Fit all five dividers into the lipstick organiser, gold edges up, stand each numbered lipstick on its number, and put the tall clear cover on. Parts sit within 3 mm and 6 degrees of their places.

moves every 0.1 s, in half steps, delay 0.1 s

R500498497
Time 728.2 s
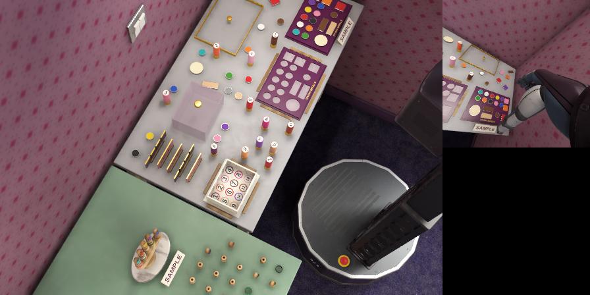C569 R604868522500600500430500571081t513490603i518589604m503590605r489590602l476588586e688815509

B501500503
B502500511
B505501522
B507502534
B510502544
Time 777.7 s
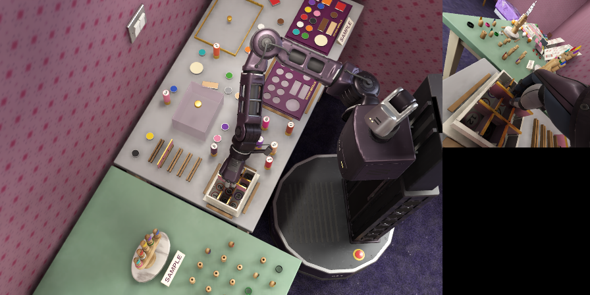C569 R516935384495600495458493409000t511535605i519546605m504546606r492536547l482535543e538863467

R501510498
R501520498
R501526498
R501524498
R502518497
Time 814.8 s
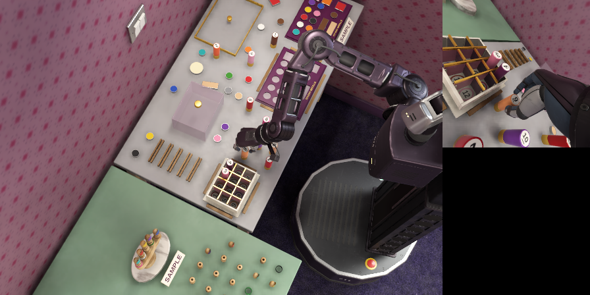C569 R526934411500600500401500512016t513520604i513560605m506537562r491534555l482533550e573859464

Rt500504500i500496500
Rt500504500i500496500
Rt499500500i500499500
Rt500504499i501496499
R501496498t500509497i501491497m500500498r500500498l501500498
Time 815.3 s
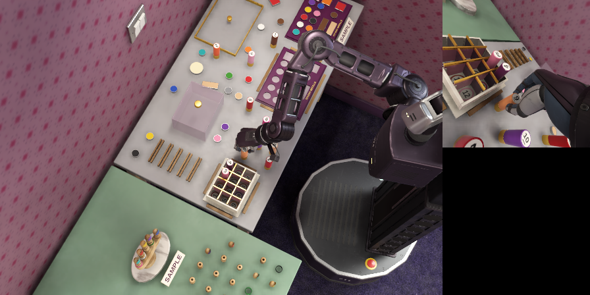C569 R526935411500600500401500512011t513523605i513556605m506537562r491534555l482533550e573859464

R501476498i501492498m500500497
R502450497t501508498r500500498
R502422497t501506499i501494499m500500497r500500498l500500498
R500408490500498500500i501494499r500500498e523440500
R495412466500492500500t501505499i501495499m500500497r500500498l500500498
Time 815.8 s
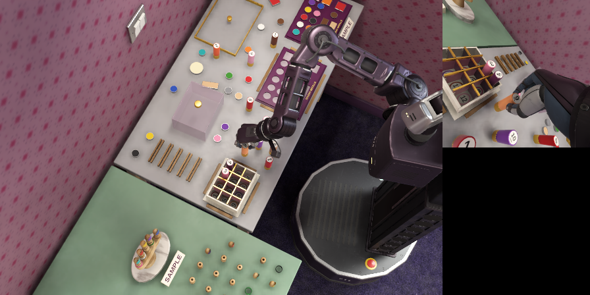C569 R526923411499600500401499512010t513524604i513555605m506537558r492534552l482533547e575853465

R490428437500484500500i500495499r500500498l500501498
R483452412500480500500r500501498
R480474403500478500500t500505499i500496499r500501499
R481488396500476500500t500504499
R481496396500476500500m500500501
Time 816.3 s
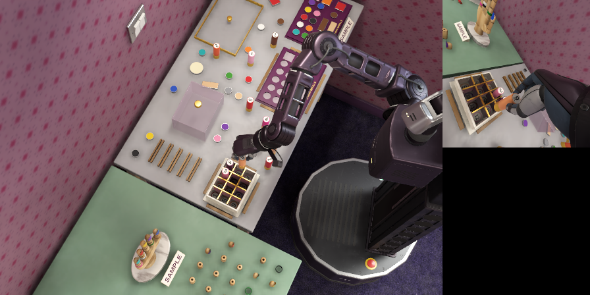C569 R523910393500600500400500497010t513524604i512556605m506537556r492535550l482534545e575846455

R481500398500476500500l500500501
R482502407499478502500r500500501e474550438
R487508430499484502500e477558460
R491516458499490502500e483554480
R496514479e490536490
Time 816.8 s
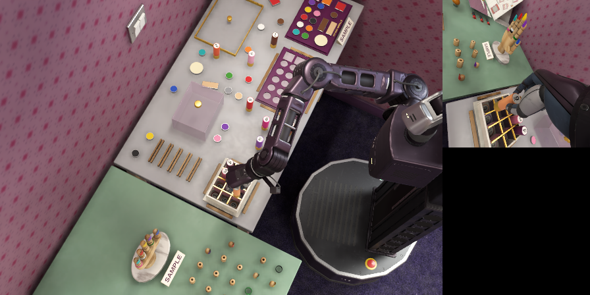C569 R518911371500600500402500479010t513524604i513556605m506537557r492535551l482534546e569855438

R500508490500498500500e494526498
R501502496e496518502
Re496516502
R501500498
Re498514503
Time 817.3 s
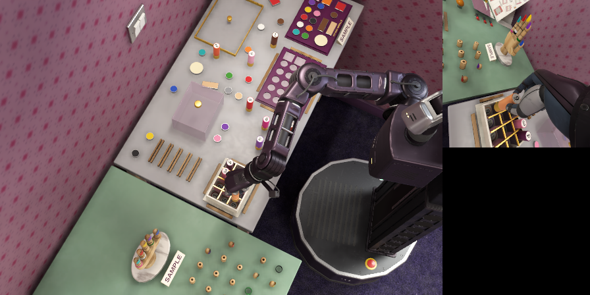C569 R518912369500600500403500477010t513524604i513556605m506537557r492535551l482534546e567862437

hold
hold
hold
R503522500500498503500e496524505
R503546500501498506500e494546508
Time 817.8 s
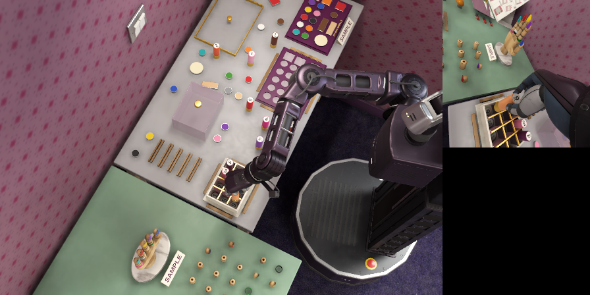C569 R518913369500600500403500477010t513524604i513556605m506537557r492535551l482534546e567863437

R501566498501500506500e494562505
R501572498e494568498
R501564498e496556499
R501550498e500538497
R503534500
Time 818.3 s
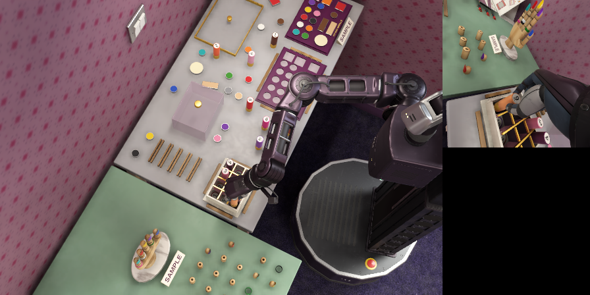C569 R517929369497600500403497477010t513524604i513556605m506537557r492535551l482534546e566877438

R503522500t500503499i501497499
Rt500501500i500499500
R501500498t500499500i500501500
Rt500497500i500503500
Rt500496500i500504500
hold
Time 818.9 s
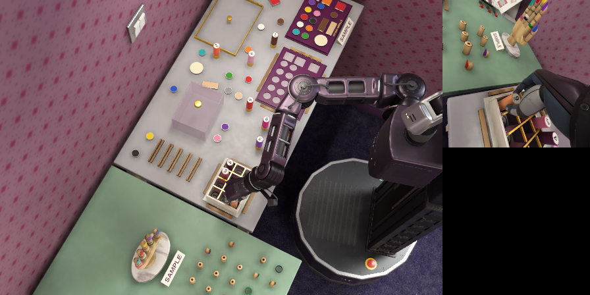C569 R518933368497600500403497477012t513522604i513557605m506537557r492535551l482534546e566881438

Rm500500502r500500502l500500501
Rm500500504r500499502
Rt500499500m499500504r500499503l500500501
Rm499500503l500500501
R502498501r500500502l500500501
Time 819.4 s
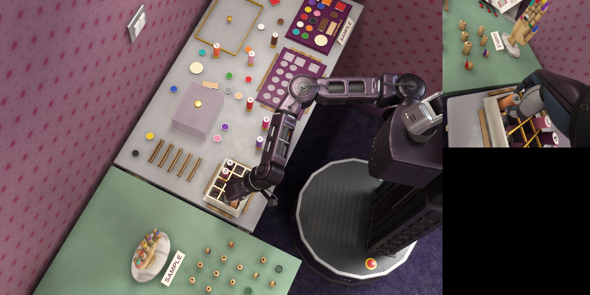C569 R518933368497600500403497477017t513519604i513560605m505536561r492534553l481534547e566881438

Rm500500501l501499503
Rm500500501r500500501
Rr500500501l500500501
Rl500500501
hold
R503486500
R503462500
R508448519t500496500i500503500
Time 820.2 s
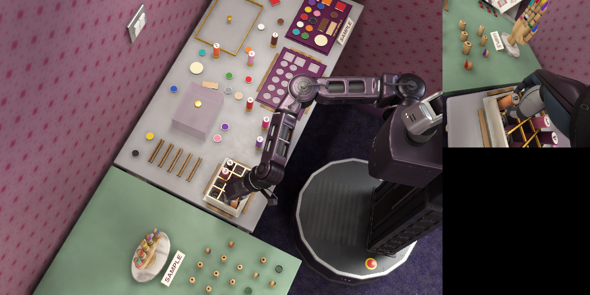C569 R518932369497600500403497477017t513519604i513561605m505536562r492534556l482533550e566880438

R521448548e505456554
R532462577t500497500e512452581
R539480592500500497500e520464597
R540496597
R540502597
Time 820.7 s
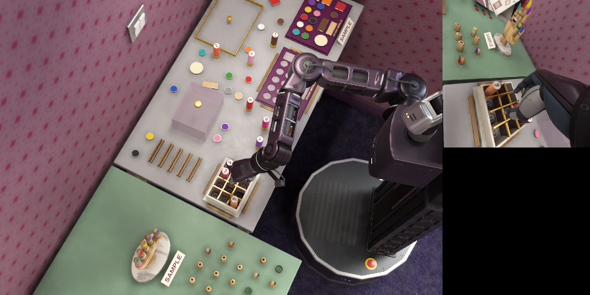C569 R523921382497600500403497477022t513515604i513563605m505536562r492534556l482533551e568870453

R541500596
R542500597500500497500
R541500596
R539502594
R533506580502500497500
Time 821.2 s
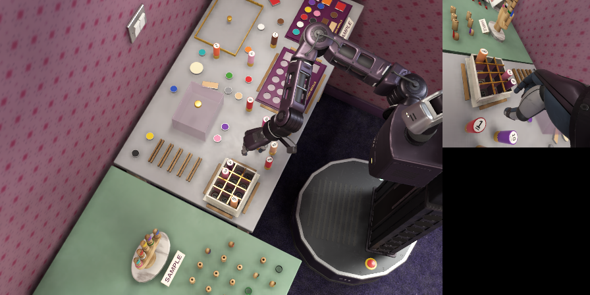C569 R533922407498600499403498477022t513515604i513563605m505536562r492534556l482533551e578869477

R523514552
R512516527
R507512510
R504506505500500500500
hold
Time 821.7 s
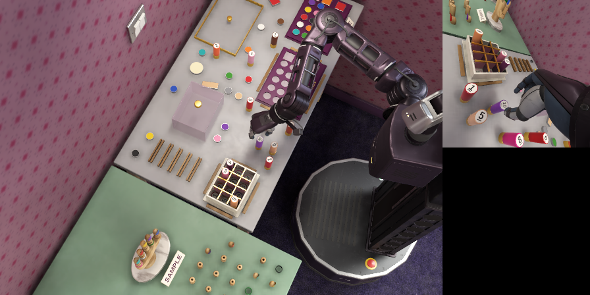C569 R538924420500600500403500477022t513515604i513563605m505536562r492534556l482533551e586871489

hold
hold
hold
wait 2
R502518497
R504536495
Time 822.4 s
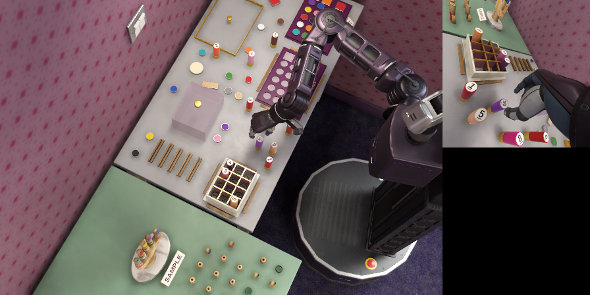C569 R538925421499600500403499477022t513515604i513563605m505536562r492534556l482533551e586871489

R504544495
R502540497t500506500i500495500
R501528498
R501516498i500495500
Rt500504500i500495500
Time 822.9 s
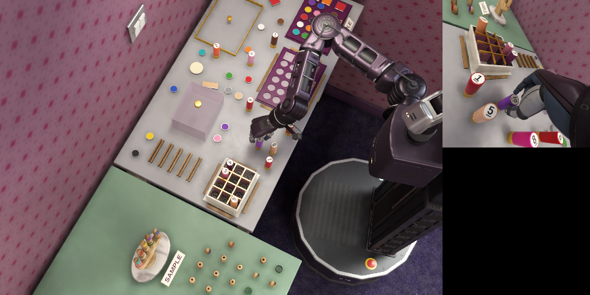C569 R538934420500600500403500477016t513520604i513560605m505536562r492534556l482533551e586877488

Rt500504500i500495500
Rt500504500i500495500
Rt500502500
Rt500504499i500495499l500500499
R501484498t500508497i501491497m500500498r500500498l500500498
R501460498m500500497l501500498
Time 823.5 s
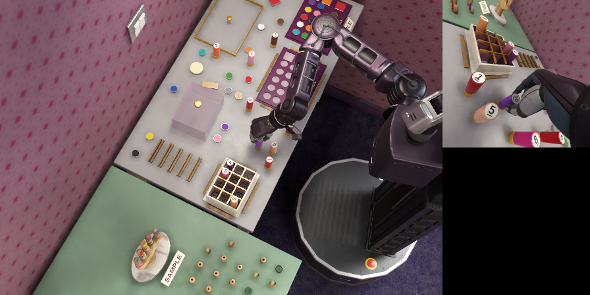C569 R539935420500600500403500477011t513523605i513555606m505536562r492534556l482533550e586878488

R501430496t500508498i501492498r500500497l501500498
R499408492t501507499i501494499m500500497l501500498
R490404473r500500498l500500498e491432478
R479418444501500498500t501506499m500500497r500500498l500500498
R468440419e457444428
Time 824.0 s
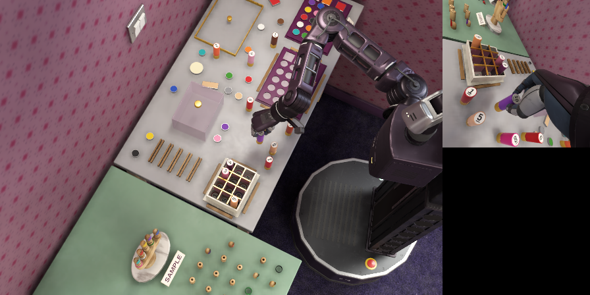C569 R538917418499600500403499477010t513523604i513555606m505536558r492534552l482533547e586867487

R464466405r500501499l500501499e454454415
R461484398i500494499e452470404
R461494396t500505499
R461498396
R462502397
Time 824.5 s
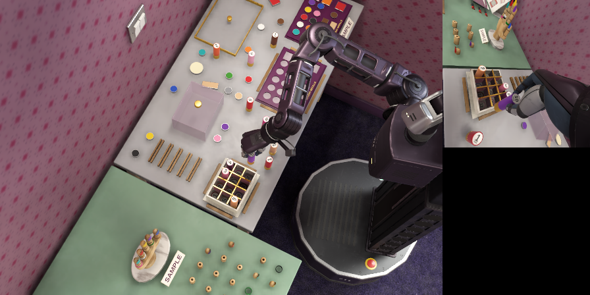C569 R529909395501600500403501477010t513523604i512555606m505536556r492534551l482534546e574857465

R469508414m500500501
R480516443i501495498
R490520470
R495514486
R498506493
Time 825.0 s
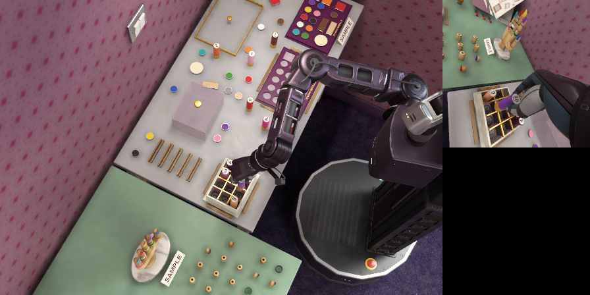C569 R522911377501600501403501477010t513523604i513555605m505536557r492534551l482534546e568860446

R500502497
hold
R502500497
hold
hold
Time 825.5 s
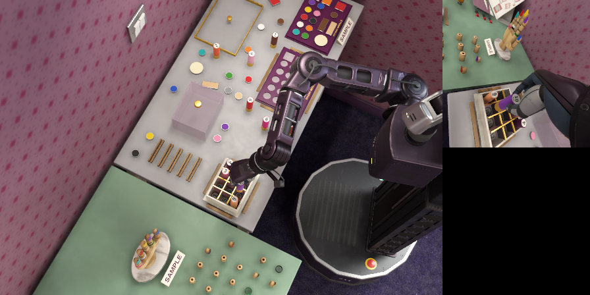C569 R521913376500600500403500477010t513523604i513555605m505536557r492534551l482534546e568861445

hold
R503522500
R502546501
R502566501
R501572498
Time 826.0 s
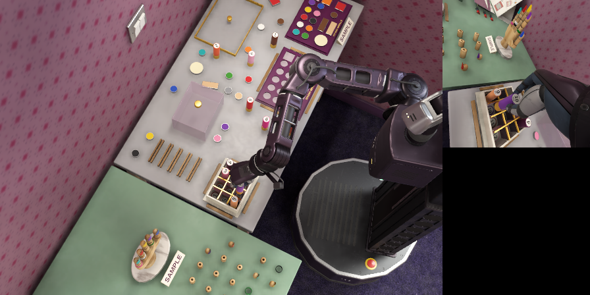C569 R521919376500600500403500477010t513523604i513555605m505536557r492534551l482534546e567863445

R504566498
R501550498
R503532500
R501520498t500504499i500496499
Rt500501500i500499500
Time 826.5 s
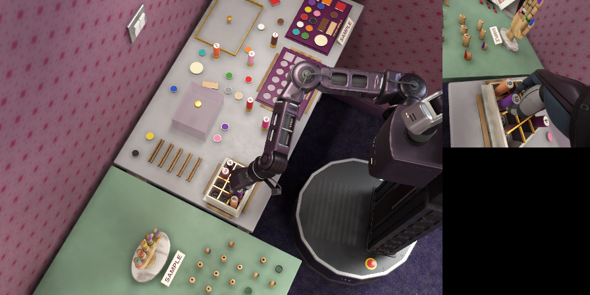C569 R522932376500600500403500477010t513523604i513555605m505536557r492534551l482534546e566872445

Rt500499500i500501500
Rt500497500i500503500
R502498501t500496500i500504500
hold
Rm500500502r500500502l500500501
Ri500501500m500500504r500500503l500499502
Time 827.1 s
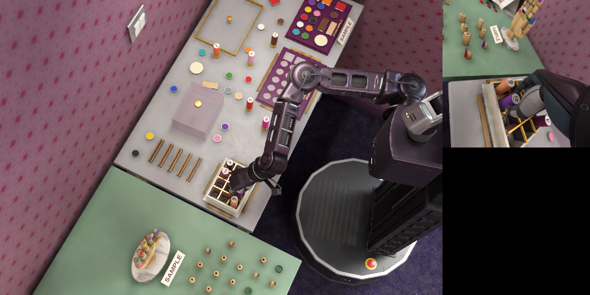C569 R522933376500600500403500477016t512519605i513559605m505536557r492534551l482534546e566872445

R501486498m500500502r500499504l500499503
R501464498m500500502
R508448519t500497500i500504500m500500502r500500502l500499502
R521448548500498500500l500500501
R531462576500496500500
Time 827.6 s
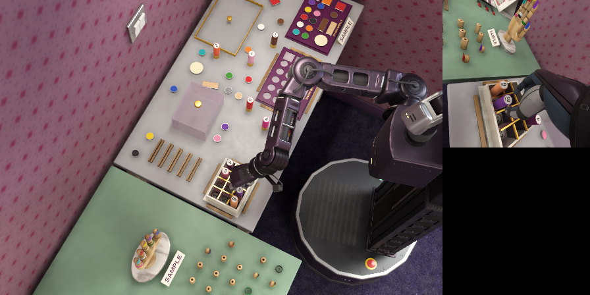C569 R522925379500600500403500477019t512517605i513562605m505536561r492534555l482533549e567869446

R534480591500496500500l501500501
R535494596500496500500
R537500598501496498500m500500501
R538502596501496498500
R540500597500496500500
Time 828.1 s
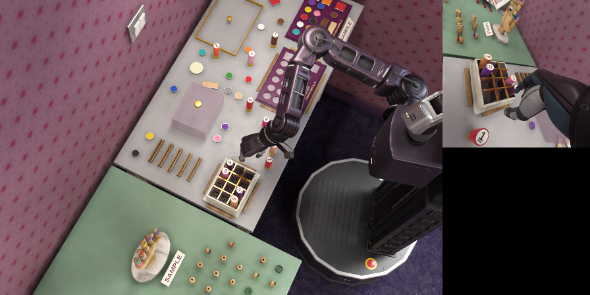C569 R531922403500600500404500473022t512516605i513564605m505536562r492534555l483533550e574864470

R538500596500496500500
R538498596501496498500
R536500595501496498500e575498576
R536500592e578500569
R530504577500498500500e569506554
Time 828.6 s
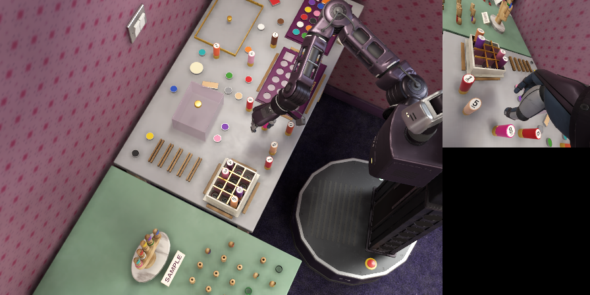C569 R540922428500600500405500470022t512516605i513564605m505536563r492534556l483533550e591865492

R522512551501498498500
R512516527501498498500
R504512511
R502506504
R502502501
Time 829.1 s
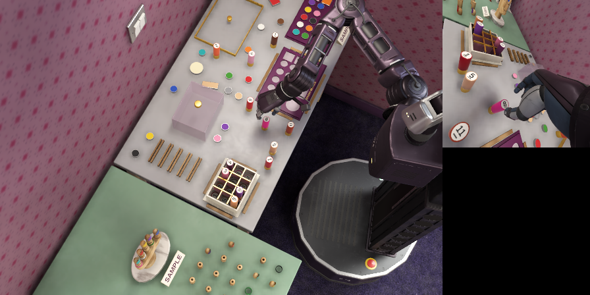C569 R544925438500600500405500469022t512516605i513564605m505536563r492534556l483533550e602867501

hold
R501500498
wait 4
R500500497
hold
hold
hold
R501516496
R502534494
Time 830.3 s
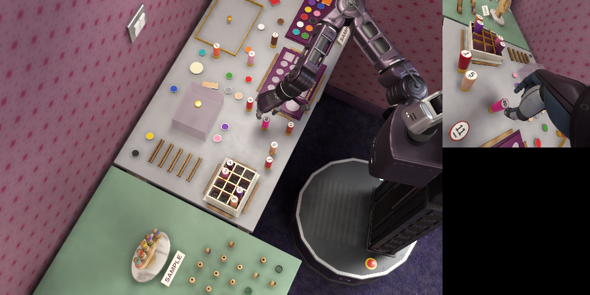C569 R544925438500600500405500469022t512516605i513564605m505536563r492534556l483533550e602867501

R502542497
R501538498t501505500i500495500
R501528498
R501516498t500505500i500495500
Rt500504500i500494500
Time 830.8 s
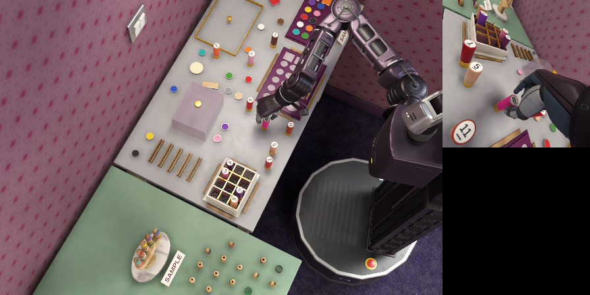C569 R544934438500600500405500469017t513519605i513561606m505536563r492534556l483533550e601872501

Rt500504500i500494500
Rt500504500i500494500
Rt500502500i500494500
Rt500504499i500495499m500500499
R500486497t500509497i501491497m500500498r500500498l500500498
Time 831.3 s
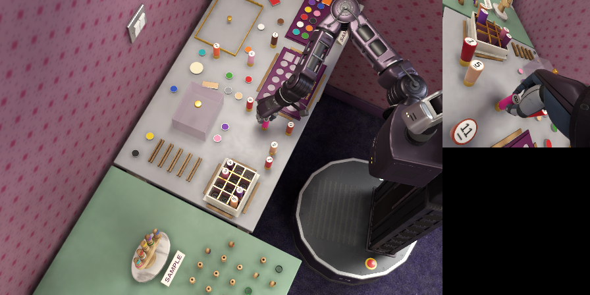C569 R544934438500600500405500469011t513522605i513555606m505536563r492534556l483533550e601873501

R500460497m500500497
R499428494i501491498m500500497r500500497
R499406492t501508498i501492498m500500497l500500498e508444496
R489404474t501507499i501493498m500500497r500500498e492440484
R474418445r500500498l500500498e463446462
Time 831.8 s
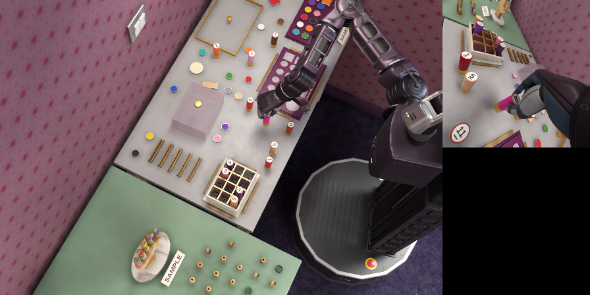C569 R544922437500600500405500469010t512523604i513554606m505536559r492534553l482533548e602866501

R459444422m500500498l500501498e439458442
R452466407i501494499r499501498l500501499e428470429
R449482402e427480420
R448494399t500507499
R448500399t500506499
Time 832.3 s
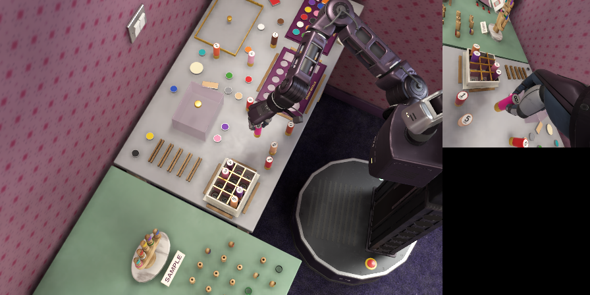C569 R534909419501600500405501469010t513523605i513554606m505536556r491534550l482534546e587856486

R449502402
R458508419m500500501r500500501
R472516447
R486518472
R495514486
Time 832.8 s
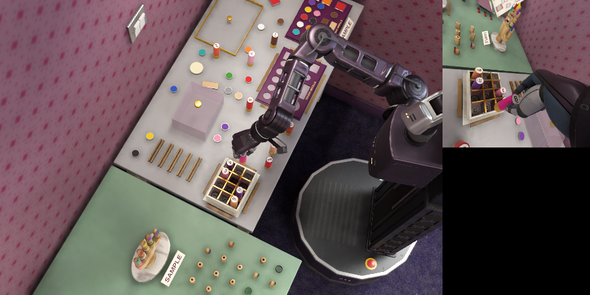C569 R523910397501600500405501469010t512523605i513554606m506536557r491534551l482534546e574857465

R498508493
hold
R500500497
R502500497
hold
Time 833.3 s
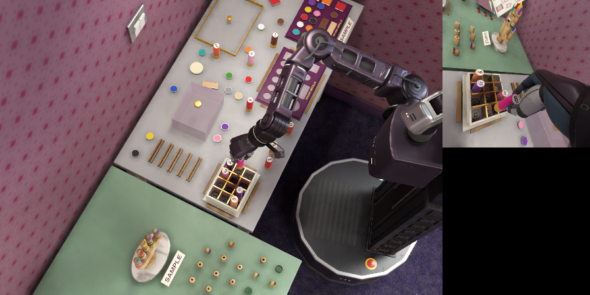C569 R522912395500600500405500469010t512523605i513554606m506536557r491535551l482534546e573858464

hold
hold
R498522499
R497546498
R500566497
R501572498
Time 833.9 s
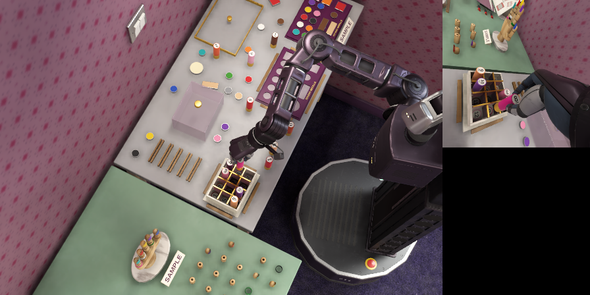C569 R521917395500600500405500469010t512523605i513554606m506536557r491535551l482534546e572861463

R501564498
R501550498
R501534498
R501522498t501504499i501495499
Rt500502500i500498500
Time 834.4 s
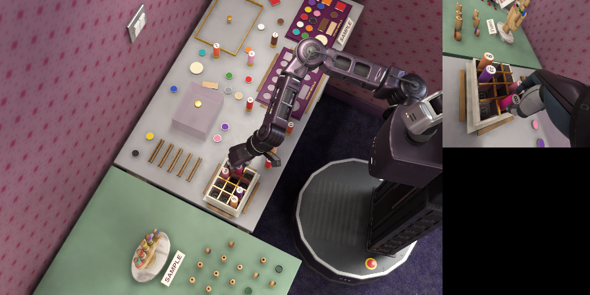C569 R521932395500600500405500469010t512523605i513554606m506536557r491535551l482534546e571870463

Rt500499500i500501500
Rt500497500i500503500
Rt500495500i500505500
Rt500494499i500507499m500500502r500500502l500500501
Rt500498499i500504499m500500504r500499502l500500502
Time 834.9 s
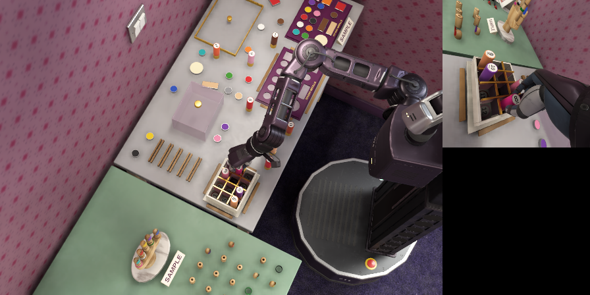C569 R521933395500600500405500469015t512520605i513557606m506536557r491535551l482534546e570871462

Rm500500504r500499504l500500502
Rt500502500r500499502
Ri500499500m500500502r500500502l500500501
Rl500500501
hold
R503484500
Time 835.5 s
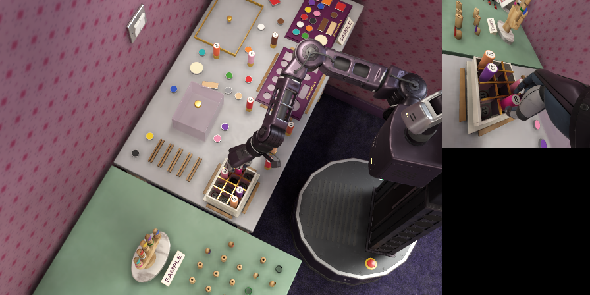C569 R521933395500600500405500469017t513518604i513560605m506536562r491534555l482534548e570871462

R506460499
R526446505t500496500i500503500l501500501
R558448516e522454534
R585464526t500497500
R599482532l500499501
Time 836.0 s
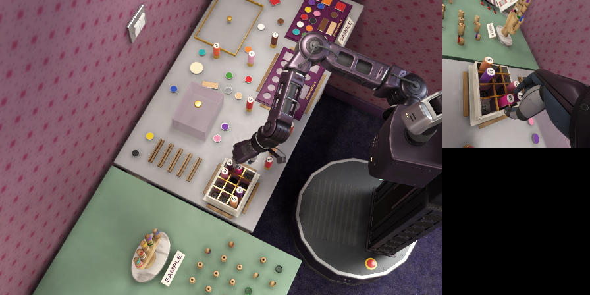C569 R526924397500600500405500469021t512516604i513562605m506536562r491534555l482534549e573864466

R588502526
R562514517
R536518509
R518512503
R510506500
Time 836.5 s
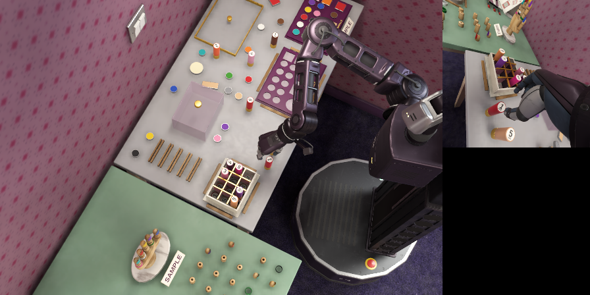C569 R544924403500600500405500469022t512515604i513563605m506536562r492534555l482533550e578862475

R506504499
hold
hold
hold
hold
R504518495
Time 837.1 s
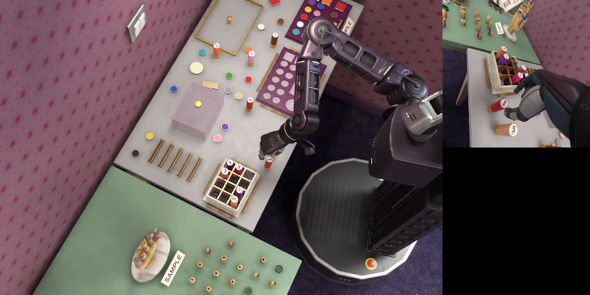C569 R545925403500600500405500469022t512515604i513563605m506536562r492534555l482533550e578863476

R505534494
R504544495
R502538497t500505500i499495500
R501528498
R501516498i500495500
